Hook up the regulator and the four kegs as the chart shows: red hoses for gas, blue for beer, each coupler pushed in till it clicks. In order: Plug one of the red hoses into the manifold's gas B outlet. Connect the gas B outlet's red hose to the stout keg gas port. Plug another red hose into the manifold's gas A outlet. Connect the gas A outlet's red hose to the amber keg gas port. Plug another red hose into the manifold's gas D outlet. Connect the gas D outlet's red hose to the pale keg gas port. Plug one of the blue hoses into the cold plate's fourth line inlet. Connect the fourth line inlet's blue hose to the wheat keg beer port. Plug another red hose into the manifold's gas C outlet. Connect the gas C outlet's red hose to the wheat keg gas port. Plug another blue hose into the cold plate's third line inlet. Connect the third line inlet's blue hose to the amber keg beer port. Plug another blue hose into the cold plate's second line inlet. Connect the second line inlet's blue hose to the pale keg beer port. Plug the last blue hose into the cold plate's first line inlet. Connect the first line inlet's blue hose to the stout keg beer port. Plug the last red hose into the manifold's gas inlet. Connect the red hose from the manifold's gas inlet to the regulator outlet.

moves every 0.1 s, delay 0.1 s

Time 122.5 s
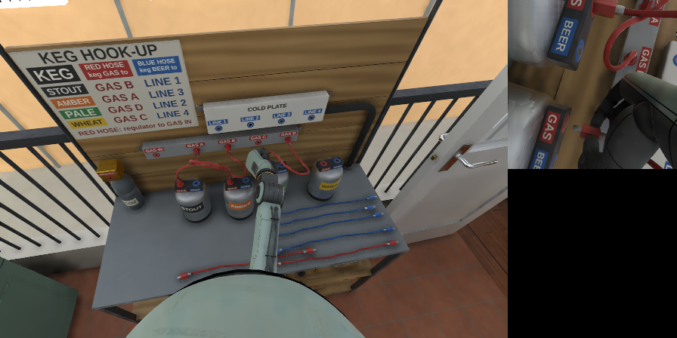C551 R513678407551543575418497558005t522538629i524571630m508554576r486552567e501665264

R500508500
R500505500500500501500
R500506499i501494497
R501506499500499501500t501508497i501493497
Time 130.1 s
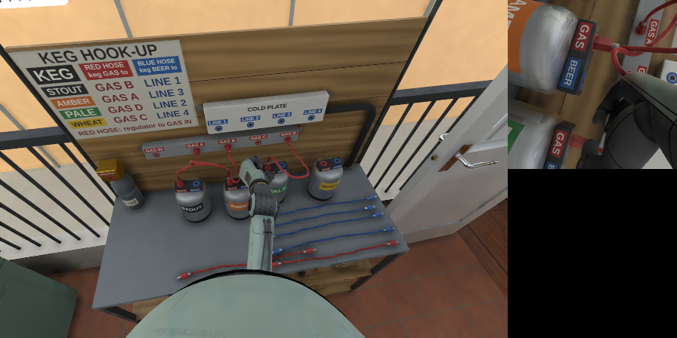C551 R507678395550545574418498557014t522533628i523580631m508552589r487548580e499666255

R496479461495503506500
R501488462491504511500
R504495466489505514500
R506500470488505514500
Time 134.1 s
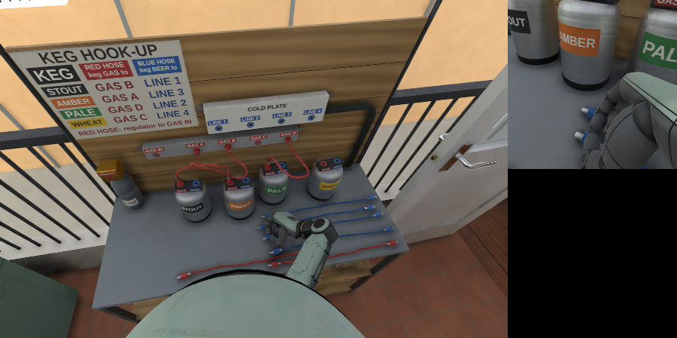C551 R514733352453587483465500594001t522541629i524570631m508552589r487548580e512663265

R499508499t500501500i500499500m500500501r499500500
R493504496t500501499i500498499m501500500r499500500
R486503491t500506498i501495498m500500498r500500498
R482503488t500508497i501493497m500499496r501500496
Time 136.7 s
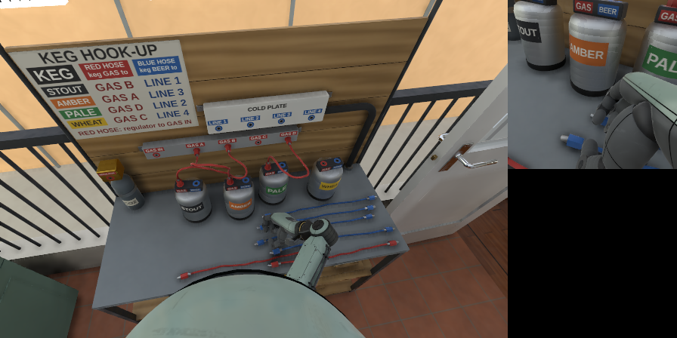C551 R512726348453587482465500594014t522533629i523580630m508552589r487548580e508665260

R488513497499507504500
R486517496499508504500
R488517497499508503500
R491516497499506502500
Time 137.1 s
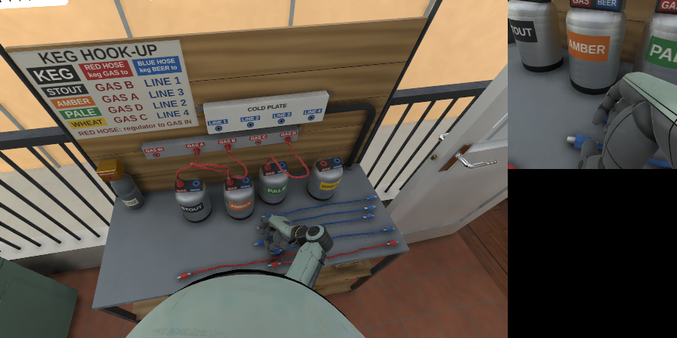C551 R508731348448584486473500596014t522533629i523580630m508552589r487548580e506666256

R495514499500503501500
R498513499
R500510500500501500500
R500505500
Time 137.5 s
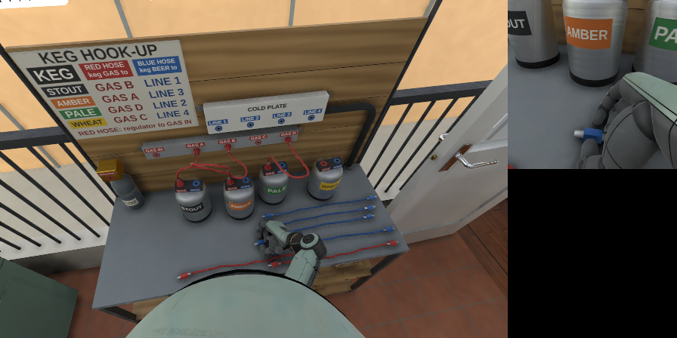C551 R505737347446583488478500598014t522533629i523580630m508552589r487548580e505666255

R500503499
hold
hold
R501503499t500501500i500499500
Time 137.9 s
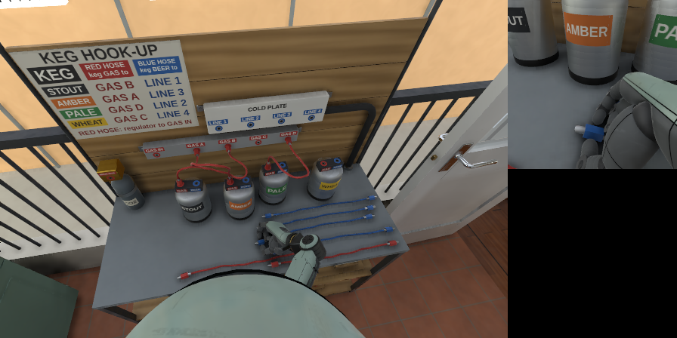C551 R505738347446583488479500598014t522533629i523580630m508552589r487548579e505666255

Rt500505500i500495500
R500504500
R500505500i501495500
Rt500497500i501495500
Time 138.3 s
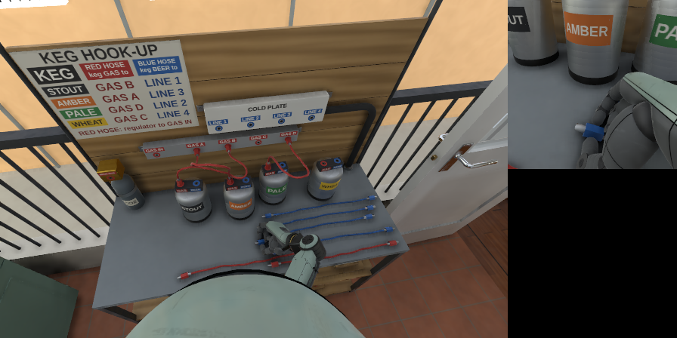C551 R505738347446584489479500598009t522536629i523576631m508552589r487548579e505666255

R500505499i501495500
Rt500502498i500496498m500500499r500501500
Rt500509497i501492496m500500496r500501497
Rt501514495i502489494r500500496
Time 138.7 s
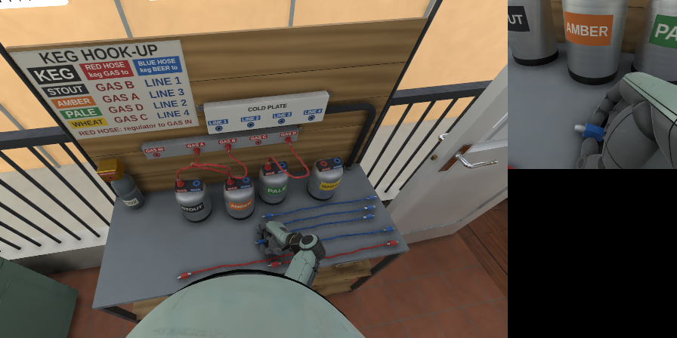C551 R505738348447584489479499598008t523534628i524572631m508552589r487548578e505666255

R501501499t501513495m500500496r500500497
R500490498i502489495m500500496r500500497
R499475499499502501500t501513495m500500496r500500497
R500463499499505499500t501509497i501493497m500500496r500501497
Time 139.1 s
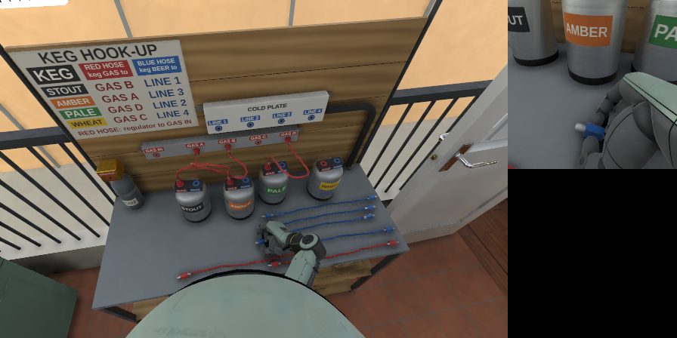C551 R505737347446584488479500598005t522537628i524571629m508553584r486549575e504666254

R501457499498508498500t501511496i501491496m500500496r500501497
R501455500497511497500t502512495i502490496r500501497
R502453501497513496500t502513494i502490495m500500497r500501497
R502451500496514495500m500501497r500501497
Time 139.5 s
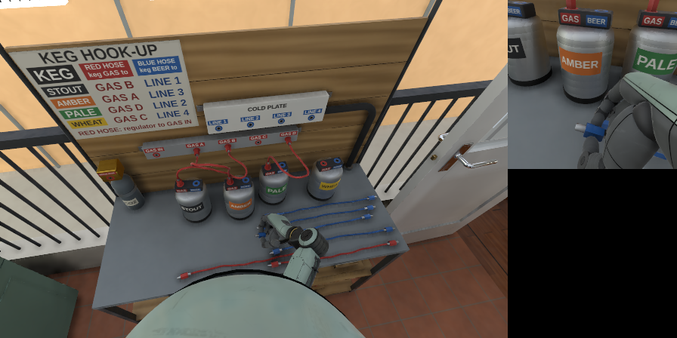C551 R506719347448585493491503600005t522537629i524570629m508553579r486550571e500667247

R502449500496515495500r500501498
R502448501498516495500
R502449503499517494500
R501450505499517494500
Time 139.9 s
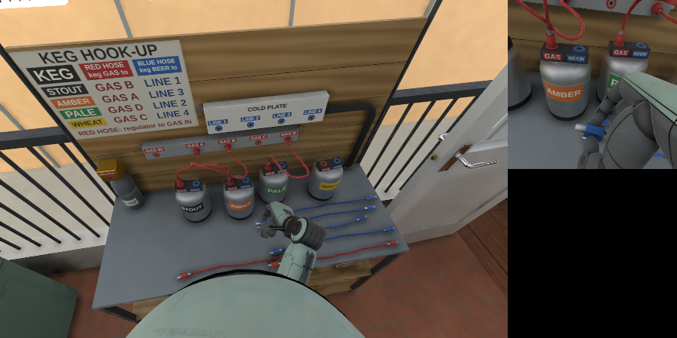C551 R507696348455589501515507599006t522537629i525570629m508554576r486551568e497667241

R501451506500516495500
R501454507502516495500
R500455509503516494500
R499457510504516494500
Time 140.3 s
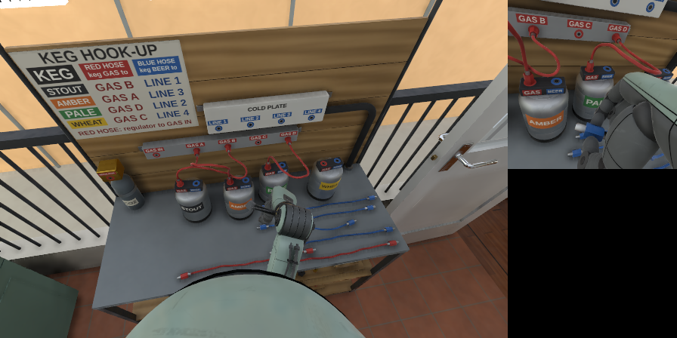C551 R508675350465593513541503591006t522537629i525570629m508554576r486551568e498667243

R499459510505516494500
R499461511505516494500
R499461512506516494500
R499462512506515494500
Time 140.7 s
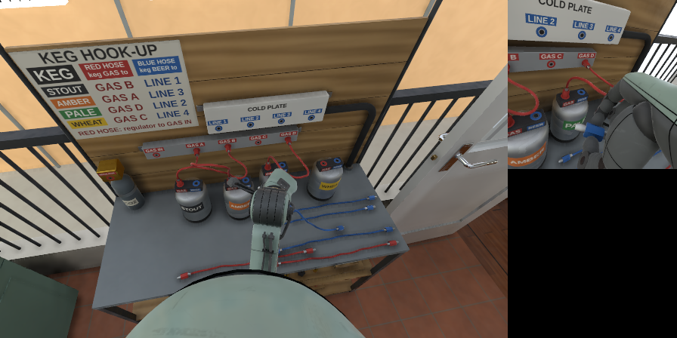C551 R508656355478594527563492577006t522537629i525570629m508554576r486551568e499666253

R499463512506515494500
R498463513506515494500
R498464513506515494500
R504472514505515494500
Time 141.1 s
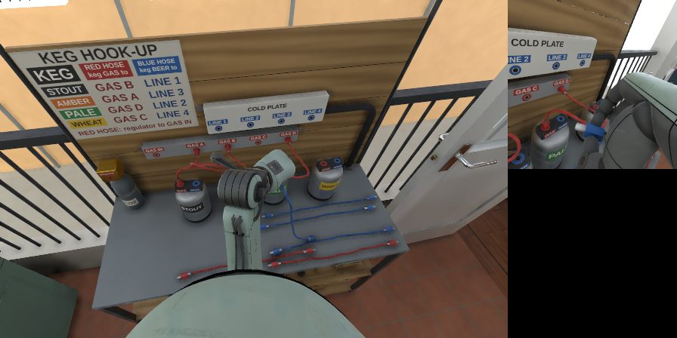C551 R509639361495591540578479558006t522537629i525570629m508554576r486551568e496664267

R513484517505513494500
R523503518503509496500
R532522516501504499500
R538528518500502502500
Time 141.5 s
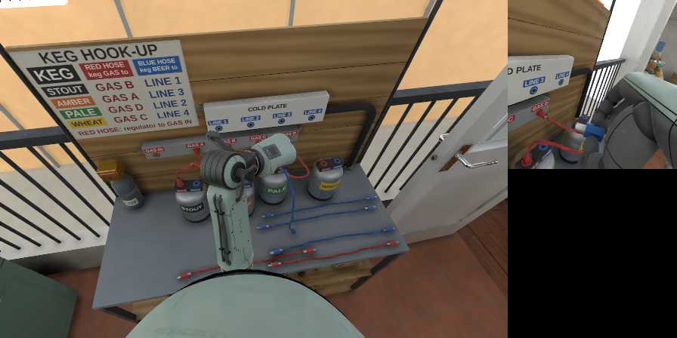C551 R515632368510588546586469541006t522537629i525570629m508554576r486551568e493661276

R540526522499504503500
R540519527499507505500
R540514530499509507500
R541510532498510507500
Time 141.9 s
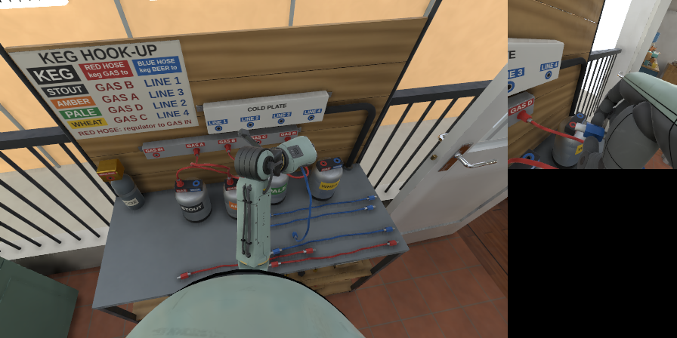C551 R532643378508590544590475535006t522537629i525570629m508554576r486551568e499661278

R541508532497511508500
R538506534498510509500
R533505536498509509500
R523504538498507508500
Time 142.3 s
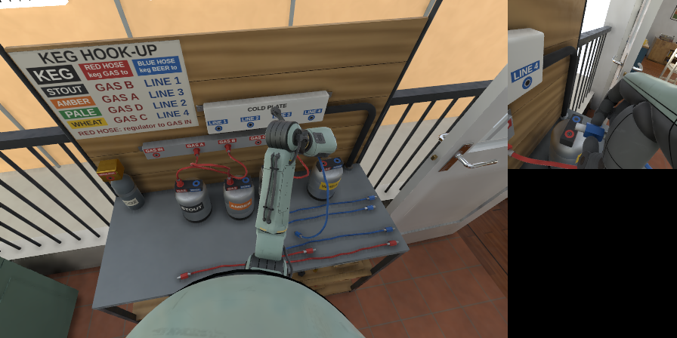C551 R549646393503592539597488521006t522537629i525570629m508554576r486551568e507653294

R513503538499505507500
R506502534500503505500
R501501528
R499500517500500501500
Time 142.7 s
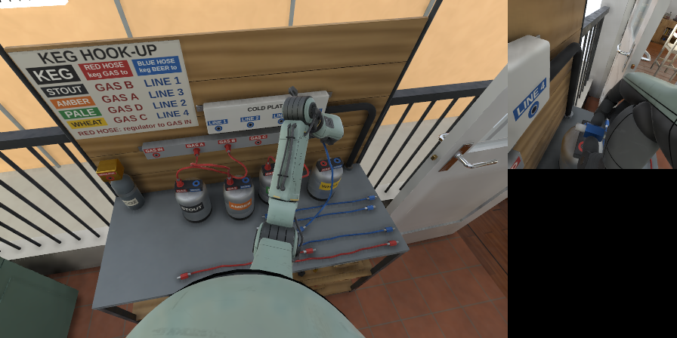C551 R556648409496593537599499513006t522537629i525570629m508554576r486551568e512642308

R499500506
Ri502491497r500501499
R500501500501500500500t501509496i500495499
R500500500t501506497i500497500
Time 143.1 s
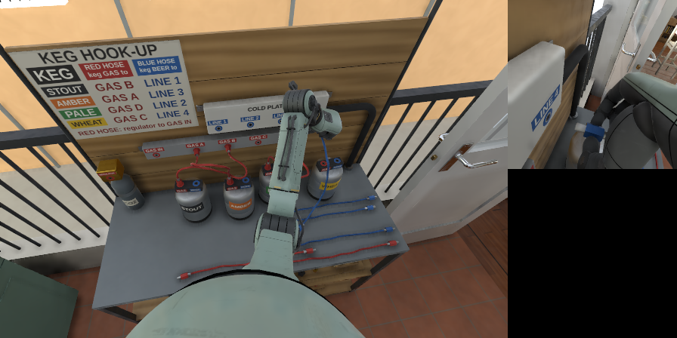C551 R555648413495593537599500512006t522537629i525570629m508554576r486551568e513639312

hold
hold
hold
hold
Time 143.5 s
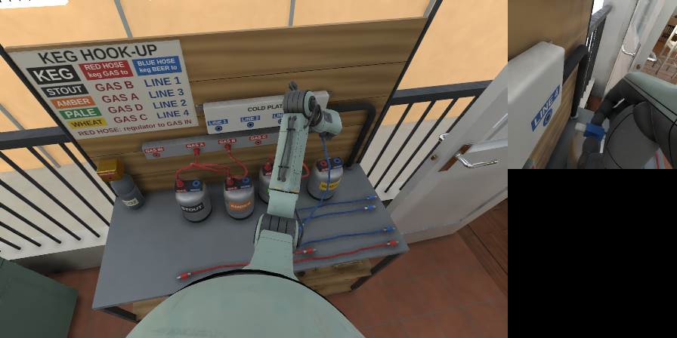C551 R555648413496593537599500512006t522537629i524571630m508554576r486552567e513640311

hold
hold
hold
hold
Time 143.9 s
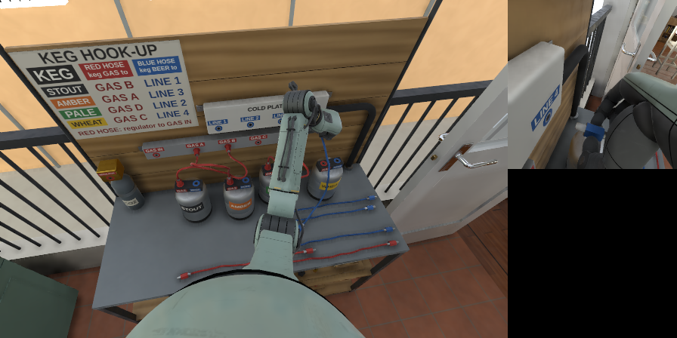C551 R555648413495593537599500512006t522537629i524571630m508554576r486552567e513640311

R499502506502503500500
R497503511504505501500
R497502509503503500500
R499501503501501500500
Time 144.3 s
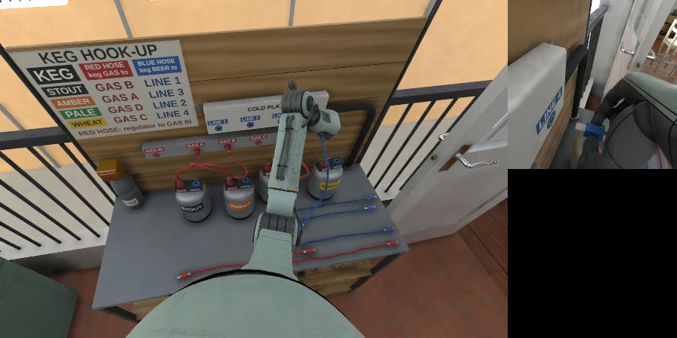C551 R555649416496591540600500508006t522537629i524571630m508554576r486552567e512639312

hold
hold
hold
hold
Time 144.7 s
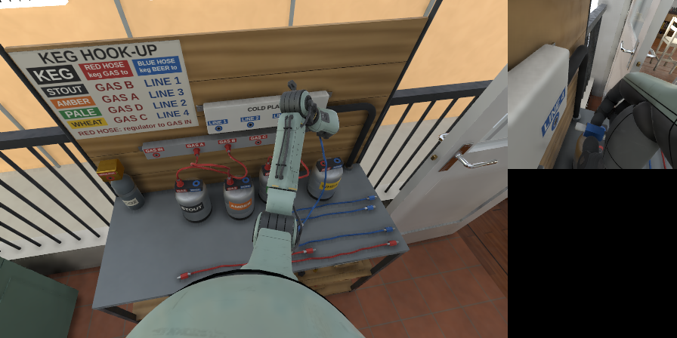C551 R555649417497591541600500508006t522537629i524571630m508554576r486552567e512639312

R498500507495500499500
R497499514491500498500
R497498516493500498500i501494497
R498499514496500499500t501507497i501493497
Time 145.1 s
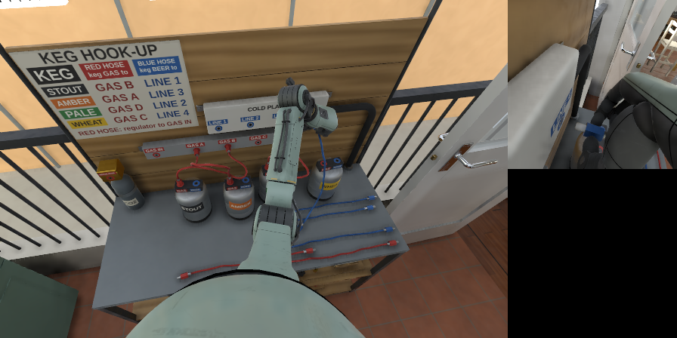C551 R554649420498594535600499508006t522537629i524572630m508554576r486552567e511634317

R499499509i501494497
R499499505t501506498
R499499504503500501500i501495498
R499500503507500501500
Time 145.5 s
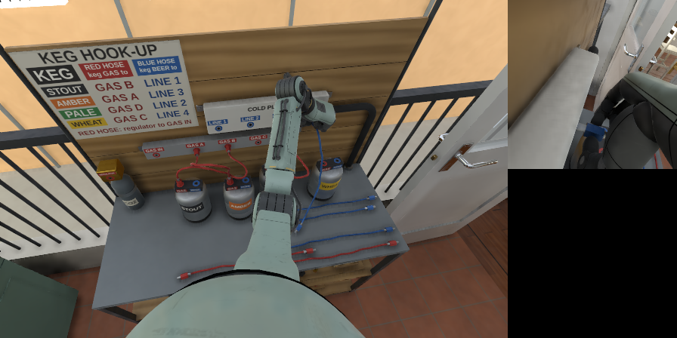C551 R554649424499595531600499508006t522537629i524571630m508554576r486552567e511630321

R499501502511500502500
R499500503513500502500
R499500502509500501500
Rt501508497i501493497
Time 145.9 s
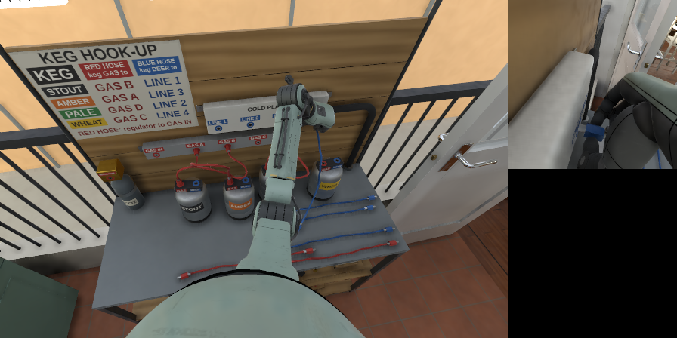C551 R553649426496589545600500507006t522537629i524571630m508554576r486552567e511635317

Rt502509496i502492496
Rt502510496i502491496
Rt503511495i502490495
Rt503512495i502489495
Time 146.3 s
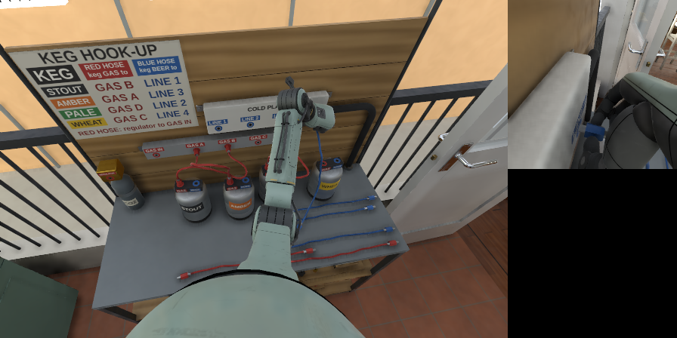C551 R553649426496588547600500507006t521538629i525571630m508554576r486552567e511636315

hold
R499498502499501500500t503517492i502485492r500500501
R498498505498501500500t503520490i502482490
R497498507498502500500t504521490i504481490
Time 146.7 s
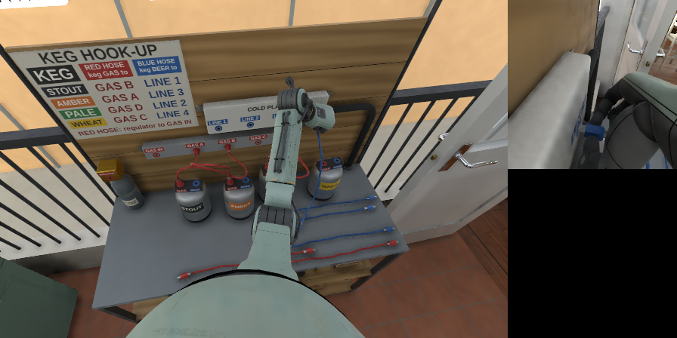C551 R553649426496588547600501507005t521538628i524570629m508554576r486552567e511636316

R497498507499502500500
R496499508500502499500
R495499509500503499500t506521489
R495499509500502500500
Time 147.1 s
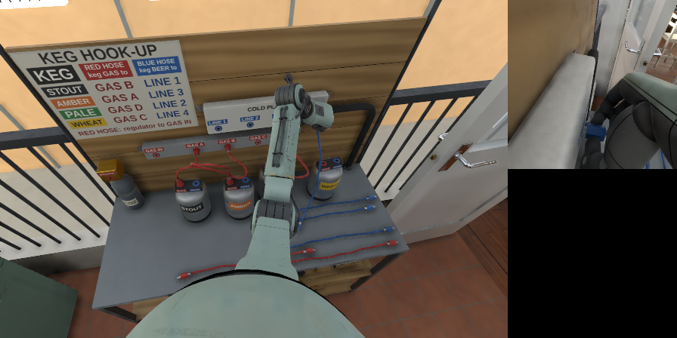C551 R553649428498589545600501503004t519539629i525570629m508554576r486552568e510633319

R495499508
hold
R497499501500498500500
R498499499
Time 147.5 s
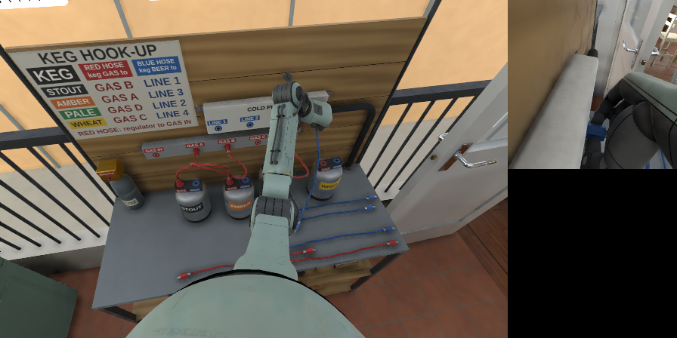C551 R552649429499589546600501501003t519539629i524570629m508554576r486552568e510632320

R499499497499498499500
R500499497
R500499497500499500500
R500499497
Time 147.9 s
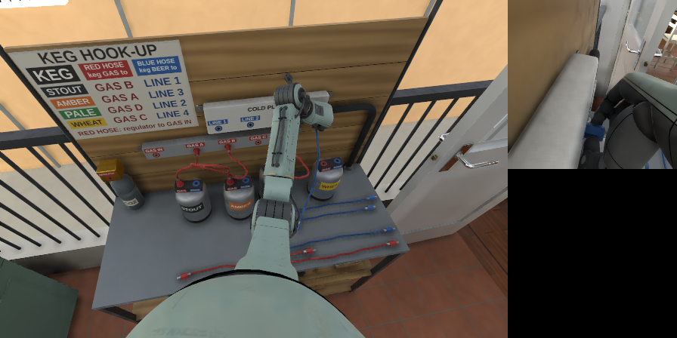C551 R553649427498589545600500504004t521539629i525570629m508554576r486552568e510633318

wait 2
Rt503512494i502490496
Rt500501500i500499500
Rt500499500i499500500
Ri500501500
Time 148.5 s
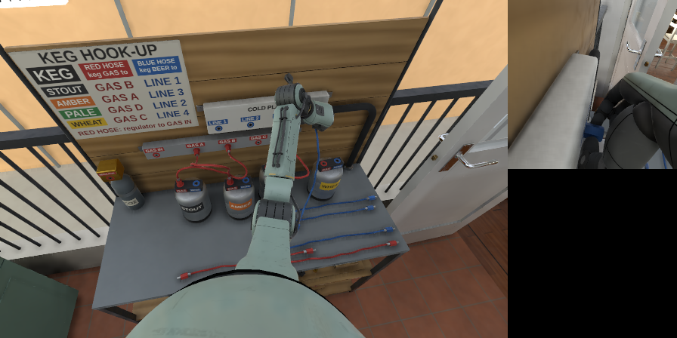C551 R553649427498589546600501504005t522537630i525570629m508554576r486552568e511633318

Rt500500499
Rt500500499i500500499
Rt500496499i500504499
Rt500493501i499508500m500499506r500498505
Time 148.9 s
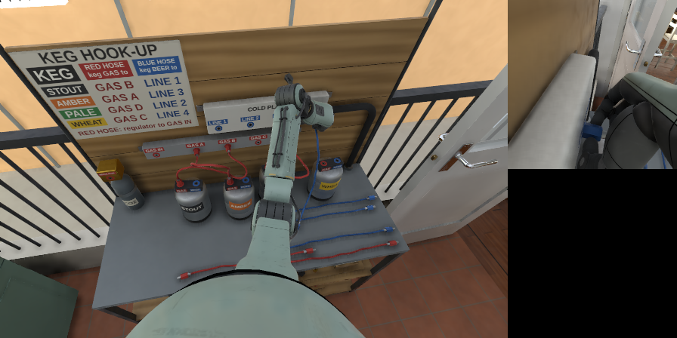C551 R553649427498589546600501504008t522536629i524572630m508554576r486552568e511634318

R499499500t500495499i498509500m500498509r500499506
Rt500500499i499505501m500499510r500499506
Ri500501501m500500507r500499506
Rm500501505r500498505
